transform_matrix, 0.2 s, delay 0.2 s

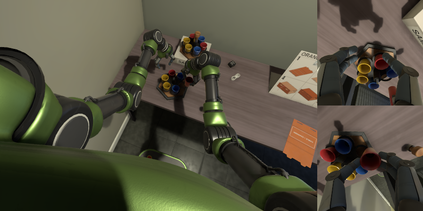R 612 19 954, -1 -3 -100, -43 -90 3, 36, tips 0 -27 145, 12 26 147, -12 26 146. L 686 198 931, -1 2 -100, 57 -82 -2, 56, tips 0 37 146, 12 -36 147, -12 -36 146. Base. Camera 90 21 1717, 37 13 -92, 34 -94 0
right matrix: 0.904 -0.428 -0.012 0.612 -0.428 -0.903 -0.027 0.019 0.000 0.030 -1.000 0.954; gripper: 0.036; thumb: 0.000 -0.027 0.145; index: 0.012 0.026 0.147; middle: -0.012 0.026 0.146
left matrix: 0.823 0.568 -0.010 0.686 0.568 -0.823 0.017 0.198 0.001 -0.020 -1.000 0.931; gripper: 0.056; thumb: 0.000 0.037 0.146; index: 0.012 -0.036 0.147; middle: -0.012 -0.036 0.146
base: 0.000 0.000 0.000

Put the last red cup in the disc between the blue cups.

right matrix: 0.904 -0.427 -0.008 0.615 -0.427 -0.904 -0.021 0.051 0.002 0.023 -1.000 0.931; gripper: 0.021; thumb: 0.000 -0.017 0.143; index: 0.012 0.016 0.145; middle: -0.012 0.018 0.144
left matrix: 0.823 0.568 -0.010 0.686 0.568 -0.823 0.017 0.199 0.001 -0.020 -1.000 0.931; gripper: 0.057; thumb: 0.000 0.038 0.146
